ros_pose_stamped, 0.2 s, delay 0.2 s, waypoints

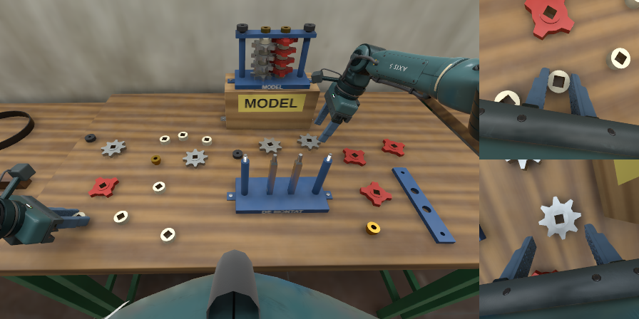R 635 -249 62, 3 26 -97, 99 -10 0, 70. L 384 361 17, 49 -29 -82, -51 -86 0, 29. Base. Camera 110 -1 480, 70 -1 -72, -2 -100 0
right_pose: {position: {x: 0.6354, y: -0.2493, z: 0.0619}, orientation: {x: -0.737, y: -0.663, z: -0.098, w: 0.088}}
right_gripper: {position: 0.0700}
left_pose: {position: {x: 0.3839, y: 0.3610, z: 0.0169}, orientation: {x: 0.921, y: -0.251, z: 0.287, w: 0.078}}
left_gripper: {position: 0.0287}
base: {forward: 0.0000, left: 0.0000, turn_left: 0.000}

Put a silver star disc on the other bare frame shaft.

left_pose: {position: {x: 0.3881, y: 0.3294, z: 0.0507}, orientation: {x: 0.921, y: -0.251, z: 0.287, w: 0.078}}
left_gripper: {position: 0.0004}
base: {forward: -0.0006, left: 0.0003, turn_left: 0.000}
